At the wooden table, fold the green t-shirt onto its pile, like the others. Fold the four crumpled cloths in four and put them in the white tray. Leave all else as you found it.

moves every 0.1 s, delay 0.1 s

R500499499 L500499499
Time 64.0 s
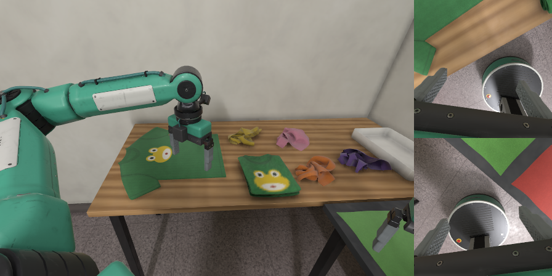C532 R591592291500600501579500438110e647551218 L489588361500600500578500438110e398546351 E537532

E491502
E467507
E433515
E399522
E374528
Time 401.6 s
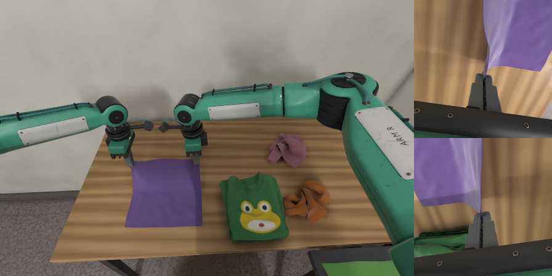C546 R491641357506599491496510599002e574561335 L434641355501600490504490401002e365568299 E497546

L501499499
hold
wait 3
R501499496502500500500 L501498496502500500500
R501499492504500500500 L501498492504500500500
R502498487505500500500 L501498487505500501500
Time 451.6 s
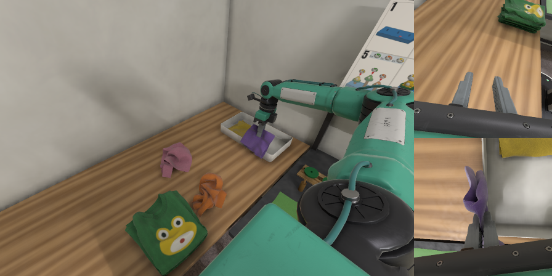C540 R561642422494599489566512574004e607565350 L360625258550557565579500439032e364566139 E457540

R500499500494507485500
R501500499494507485500
R501500499495506485500
R501500500495506485500
R502500501495506486500
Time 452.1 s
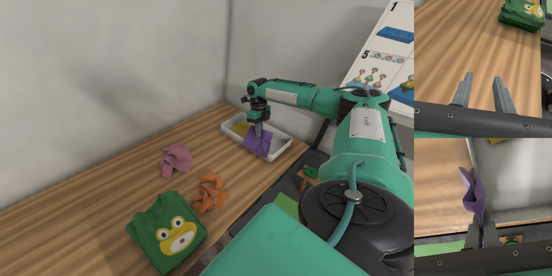C541 R561642422518596477576501565004e596569357 L360625258550557565579500439032e364566139 E457540

R503502502496504491500
R505504503
R509506506
R510507508
R510508509
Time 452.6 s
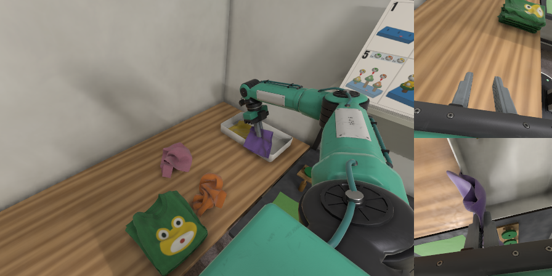C541 R564645425527592472579496561004e591572360 L360625257550557565579500439032e364565139 E457540

R510508508
R508507506
R506504504
hold
hold
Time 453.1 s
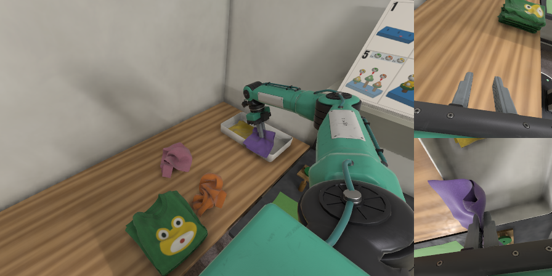C541 R568648428527592472579496561004e589574361 L360625257550557565579500439032e364565139 E457540

R500499499
hold
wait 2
R502501501
R505503504501500500500
R508506508
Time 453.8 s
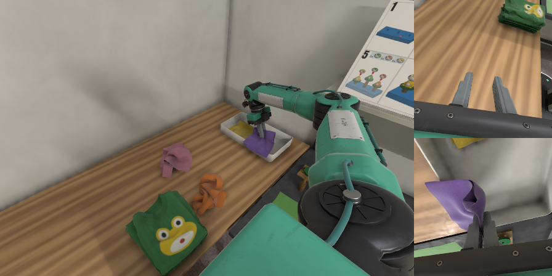C541 R568649429527592472579496562004e588574361 L360625257550557565579500439032e364566139 E457540

R510508511
R510510511501500501500
R510510510
R509509509501500501500
R508508508501500501500
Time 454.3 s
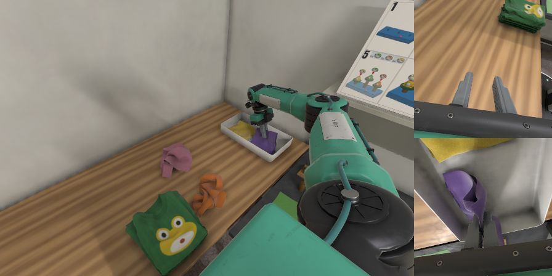C541 R573655435526593473579496561004e583577363 L360625257550557565579500439032e364566139 E457540

R508508507501500502500
R507509506501500502500
R507509505
R507508505501500501500
R506506505502500502500
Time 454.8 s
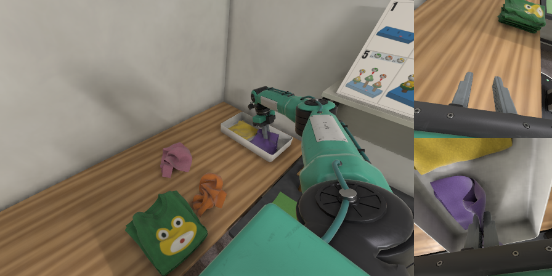C541 R577660439523594474579498561004e577581365 L360625257550557565579500439032e364565139 E457540

R506506504502500502500
R505506503501500502500
R505506503501499502500
R504505503
R504505503501500501500
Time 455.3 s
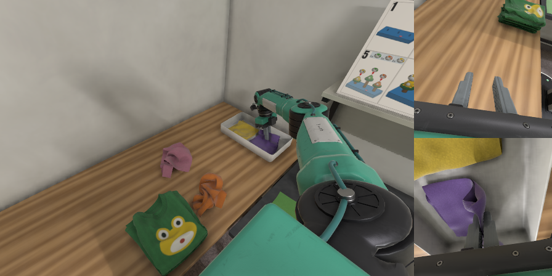C541 R580663441520595476579499562004e574583365 L360625257550557565579500439032e364565139 E457540

R503503502501500502500
R502501500501499502500
hold
R501499499 L501499499
hold
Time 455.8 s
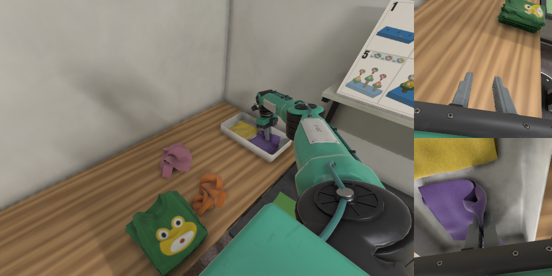C541 R581665442518596477578500563004e573584366 L360625257550557565579500439032e364565139 E457540

hold
R500499499500500500510
R500499499500500500507
hold
hold
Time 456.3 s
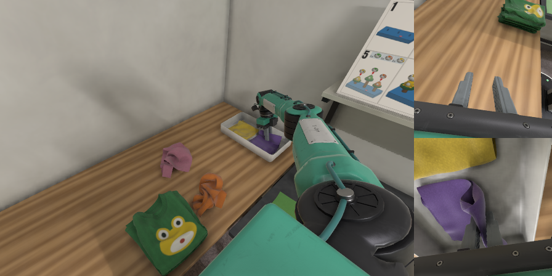C541 R581665442518596477578500563011e572585366 L360625258550557565579500439032e364565139 E457540

R500498498500500500511
R501498499
R502499500500500500504
R502498501501500499500
R503496501
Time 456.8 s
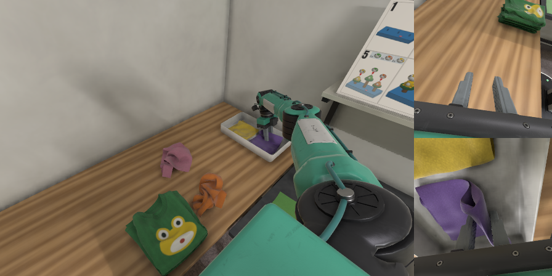C541 R581665443519596477578500563022e570585366 L360625257550557565579500439032e364565139 E457540

R505494502501500498500
R505493503501500498500
R505492503501500497500
R505491502501500497500
R503491502501500497500
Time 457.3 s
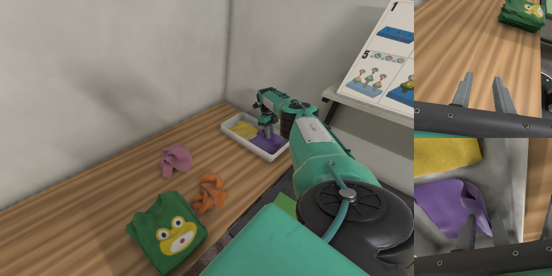C541 R584662445523595479578496563022e569584367 L360625257550557565579500439032e364565139 E457540

R503490501
R502490501500500497500
R501489501499501497500
R499488501499500497500
R499487500500500497503
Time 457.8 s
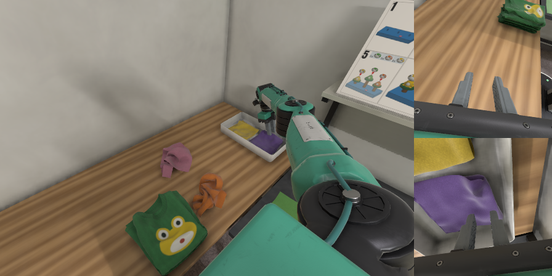C541 R584657446527594478578492562022e565582368 L360626257550557565579500439032e364565139 E457540

R497484500
R493482500500500499500
R486479501500500499500
R482477502501500499503e502486502
R481477502e500485502
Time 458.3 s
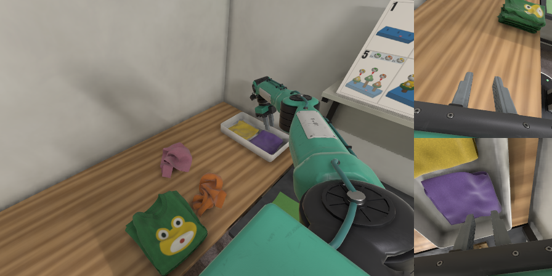C541 R579647448530593479578490562028e568577368 L360625257550557565579500439032e364565139 E457540

R483479501501500499500
R485484501
R490488500501500499500
R495494499
R499497499
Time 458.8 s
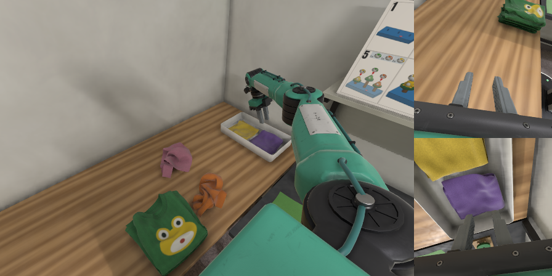C541 R573640449531593480577487562028e569573369 L360625257550557565579500439032e364565139 E457540

hold
hold
R497498498502499503503
R493496498505498505505
R489494498506498506500
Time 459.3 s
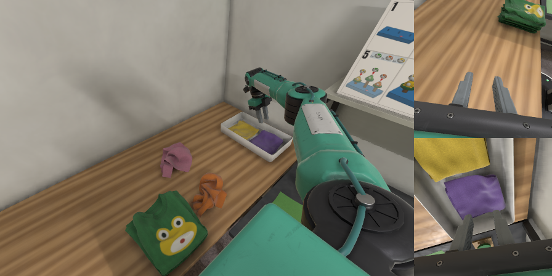C541 R571640449528594483577488563033e574572368 L360626257550557565579500439032e364565138 E457540

R483492498506498506500
R477490497506498506500
R474489498506497506503
R474489498506497506500
R474489498505498506500
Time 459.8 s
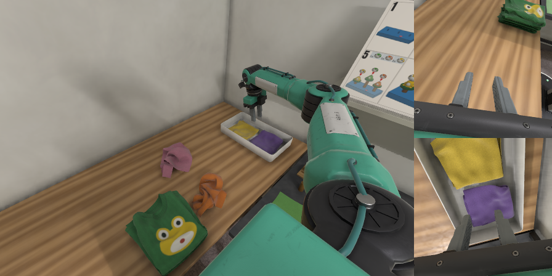C541 R560635449519598495575489565036e582569365 L360625258550557565579500439032e364565139 E457540

R477489498505498506500
R479491498506498507504
R485494498506498507500
R491495498505498506500
R496497499503498503500
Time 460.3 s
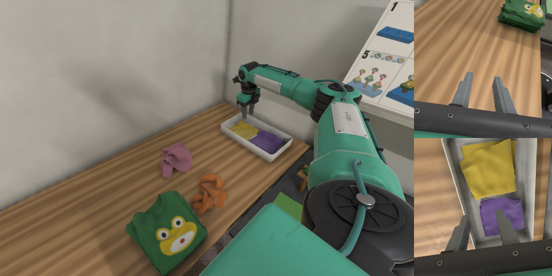C541 R550632448508600505574490567040e588568362 L360625258550557565579500439032e364565139 E457540

hold
hold
hold
R496499497499498501500
R491499495499496502500
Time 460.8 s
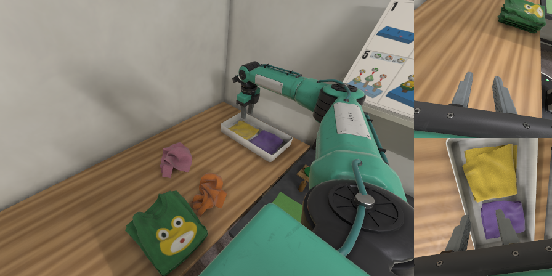C541 R549632448507600506573491568040e588568362 L360625258550557565579500439032e364565139 E457540

R484499492498495502500
R479498490498495502500
R473498487498495502500
R469499485498496502500
R467499484498496502500e490498505
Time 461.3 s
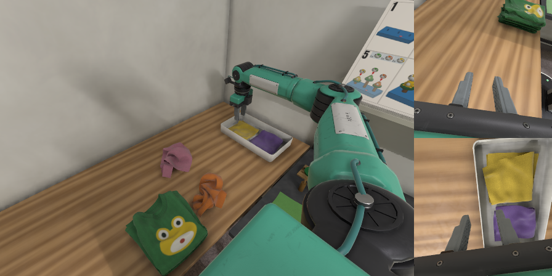C541 R537631443503600503567496574040e586569363 L360625258550557565579500439032e364565139 E457540

R467499483498495502500e490498505
R469498482498495502500
R472499480498495502500
R475500480498495502500
R476502479499494501500
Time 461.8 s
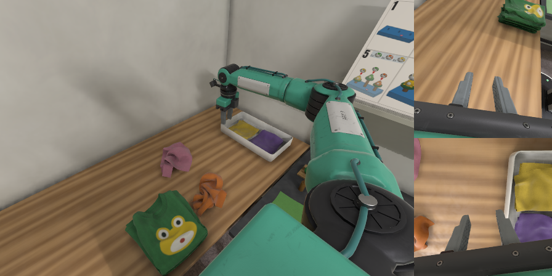C541 R521631434500600500560500580040e583568364 L360625257550557565579500439032e364565139 E457540

R475506478500494500500
R473509477500494500500
R472512475500494501500
R472513474500494501500
R472516474500494500500
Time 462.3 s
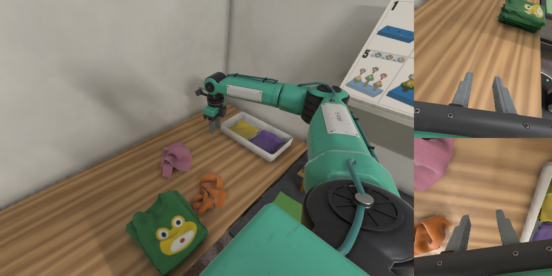C541 R507636422499600500551500586040e581571365 L360625258550557565579500439032e364565139 E457540

R472517474500494500500e485505505
R472518474499493500500
R473518475500494500500
R474519476500494500500
R476517478500494501500
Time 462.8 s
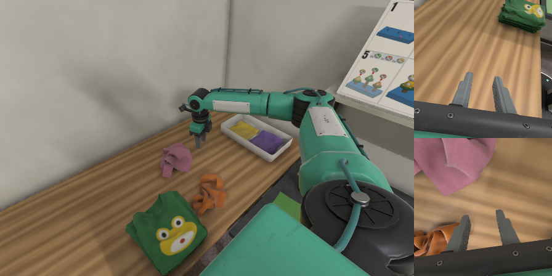C541 R492647410500600500541500591040e574575367 L360626258550557565579500439032e364566139 E457540

R479516479500494501500
R481515481500494500500
R484513484500494500500
R487511487500494500500
R492507491500494500500
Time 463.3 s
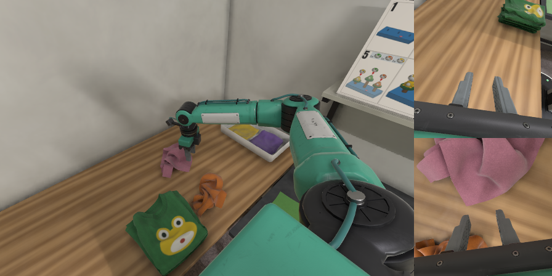C541 R482655401500600500531500595040e568580368 L361626257550557565579500439032e364565139 E457540

R495504495500494501500
R498501497500496501500
hold
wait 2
E508502
E531505
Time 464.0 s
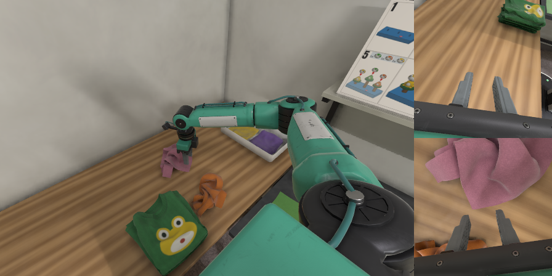C541 R481656399499600500525500597040e567580368 L361625258551557565579500439032e364565139 E457540

E564509
E597514
E616516
E618517
E600514
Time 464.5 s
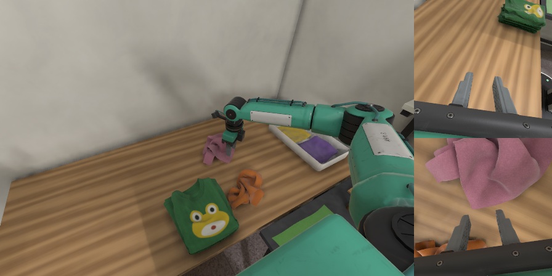C544 R549655394499600500561500579040e616579332 L383624310572557540549500413032e340564199 E480543

E567510
hold
hold
hold
hold
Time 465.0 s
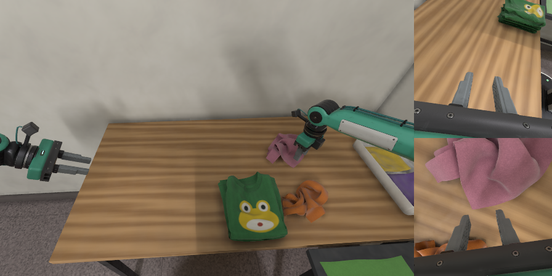C546 R595654373499600500581500558040e641578294 L411623341580557517521500402032e338563247 E497546

hold
hold
R500505500500499500500
R500510502
R499517503500499500500e493505507
R499520503500498500500e492506508
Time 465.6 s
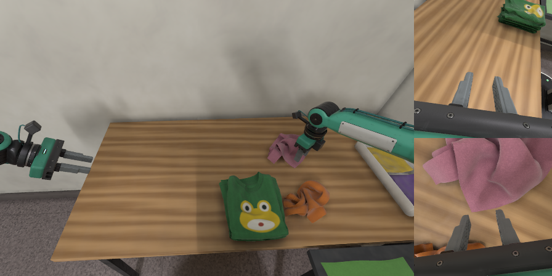C546 R595658373499600500581500559040e640579295 L412623341580557517521500402032e338563248 E497546

R499520502500498500500
R499517501
R500511501500499500500
R501507500
R500504499
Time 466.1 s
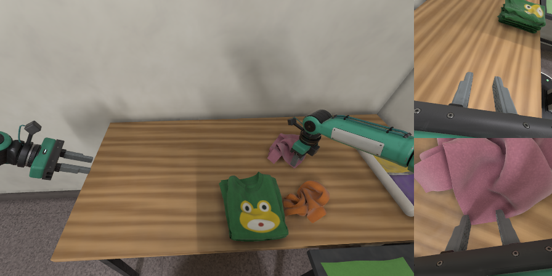C546 R595666375499600500579501561040e637583297 L412623341580557517521500402032e338563248 E497546

R500504499
hold
R501501499
hold
hold
R500501499500500500493
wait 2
R501501499500500500504
